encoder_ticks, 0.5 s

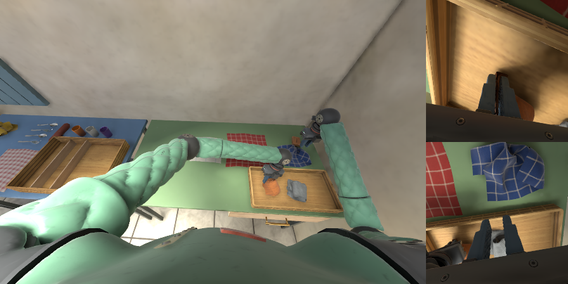R joints 6 37 6 111 40 -115 8, 620 -528 1012, 0 0 -100, 1 -100 0, 19. L joints 55 -9 -100 74 72 -91 93, 478 -326 832, -27 22 -94, 4 -97 -24, 7. Torso joints 916. Base. Head 0 52. Camera 138 -8 1668, 61 0 -79, 0 -100 -1
2111,2465,2113,3306,2501,741,2141,19,2672,1940,906,2890,2871,1016,3103,7,916,0,0,2048,2048,2639

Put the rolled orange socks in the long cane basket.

2112,2465,2113,3306,2501,741,2141,19,2672,1942,907,2894,2871,1014,3104,45,916,0,0,2048,2048,2639
